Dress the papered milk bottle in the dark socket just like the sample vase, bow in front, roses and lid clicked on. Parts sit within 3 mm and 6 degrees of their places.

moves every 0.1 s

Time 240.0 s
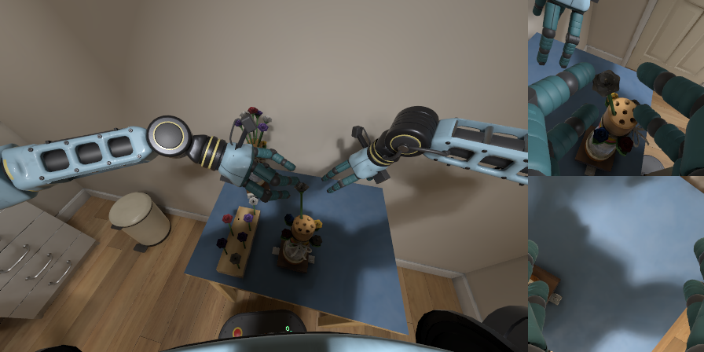C551 R562602339490595529594500533112t518435631i519565631m481564631r481435631e622538271 L512572313591541491503474403030t519523631i519477631m481478631r481522631e394548283

L469525491505499501500
L461537488506498501500e475513467
L457543486507498502500
L455545485508498502500
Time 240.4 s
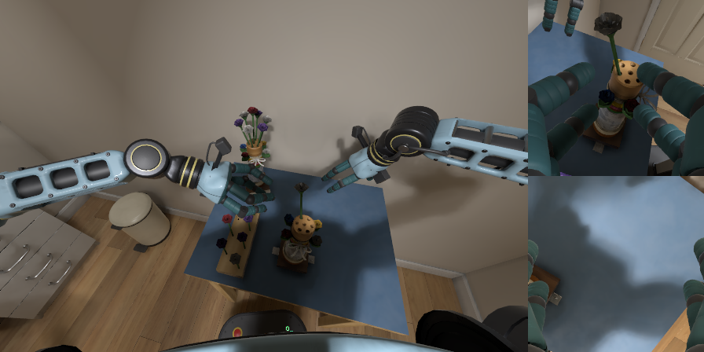C551 R562602339490595529594500533112t518435631i519565631m481564631r481435631e622538271 L500583310591542496505481402030t519523631i519477631m481478631r481522631e385552272

L455546485508498503500
L455546486508497503500
L455546486507497503500
L455546486507498503500
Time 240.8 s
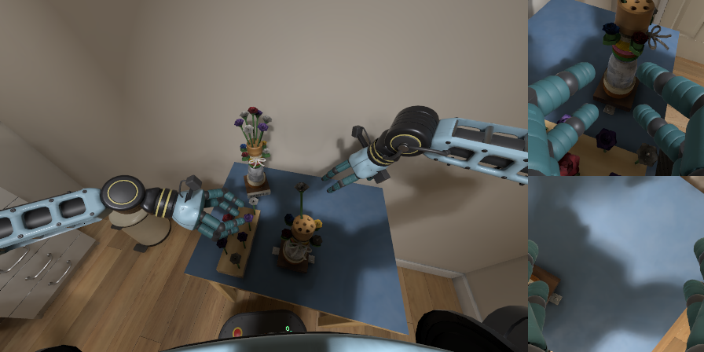C551 R562602339490595529594500533112t518435631i519565631m481564631r481435631e622538271 L484600306589545504509491401030t519523631i519477631m481478631r481522631e378556255

L457544486507498503500
L463538488506498503500
L471529490505498502500
L483517494
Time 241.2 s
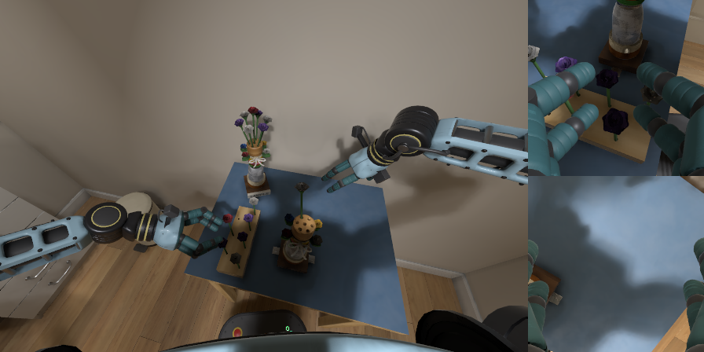C551 R562602339490595529594500533112t518435631i519565631m481564631r481435631e623538271 L470614302588546510512499401030t519523631i519477631m481478631r481522631e375556244

L493508497
hold
L500500499
hold
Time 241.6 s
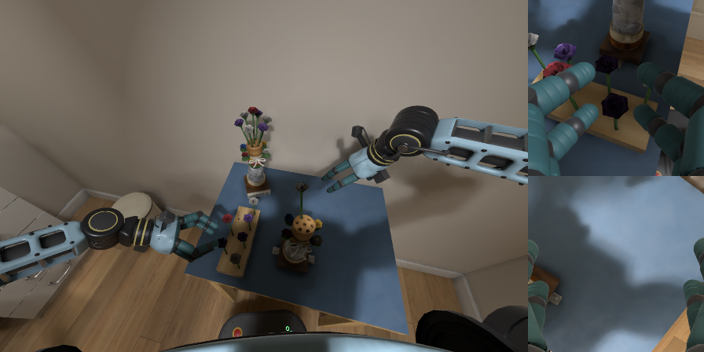C551 R562602339490595529594500533112t518435631i519565631m481564631r481435631e622538271 L468616301588547511512500401030t519523631i519477631m481478631r481522631e375556243

L500501499t500498500i500502500m500502500r500499500
L502514500500500501500t500499500m500501500
L504527501499500501500i500501500
L507531501498501501500
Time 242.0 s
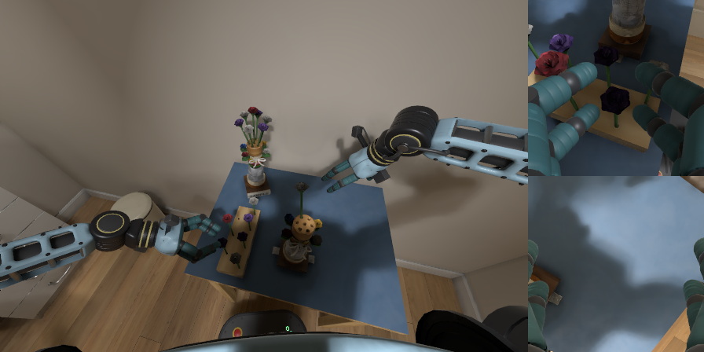C551 R562602339490595529594500533112t518435631i519565631m481564631r481435631e622538271 L469622302587547510512499401027t519521631i519478631m481479631r481522631e376558245

L510527501e506512519
L514519500499500501500
L515513500
L511507500
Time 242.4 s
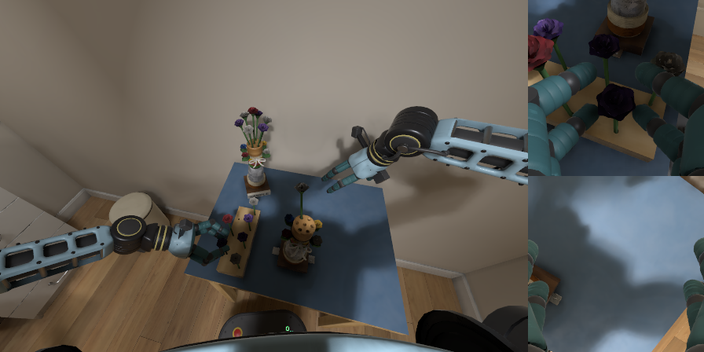C551 R562602339490595529594500533112t518435631i519565631m481564631r481435631e622538271 L474629302587548509511498401027t519521631i519478631m481479631r481522631e378562251

hold
hold
hold
Lm500502501r500498501
Lm500506499r500494499
